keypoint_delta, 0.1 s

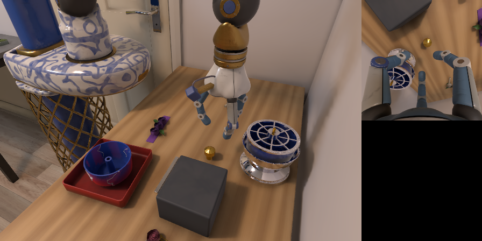R 86 332 406, 0 100 1, -13 -1 99, 55, tips 0 -36 147, 31 18 147, -30 18 147. Base. Camera 1256, -2 62 78, 100 3 0

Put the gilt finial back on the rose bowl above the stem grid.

R480533505508500498490500504t500499500i500500500m499500500 B500500500
